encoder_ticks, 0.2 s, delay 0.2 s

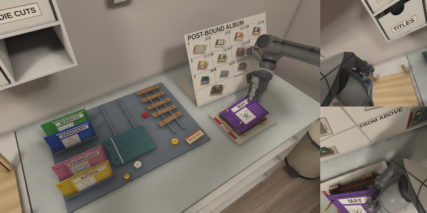R joints -2 64 -2 70 100 -96 62, 351 -597 829, -14 95 -27, 1 -27 -96, 4, tips 16 37 135, 25 56 136, 7 58 135, -11 58 131. L joints 64 64 -48 117 58 -85 63, 673 249 1166, 0 0 -100, -100 0 0, 104, tips 9 10 133, 25 -112 135, 7 -113 135, -11 -113 131. Torso joints 788. Base. Camera 280 118 1473, 40 -54 -74, -81 -59 0
2021,2780,2025,2840,3181,953,2756,4,16,37,135,25,56,136,7,58,135,-11,58,131,2779,2775,1501,3381,2712,1077,2764,104,9,10,133,25,-112,135,7,-113,135,-11,-113,131,788,0,0,2048

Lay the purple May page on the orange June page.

2022,2780,2025,2838,3181,953,2755,19,16,34,134,26,71,136,7,66,135,-11,65,131,2779,2775,1500,3381,2712,1077,2764,104,9,10,133,25,-112,135,7,-113,135,-11,-113,131,788,0,0,2048
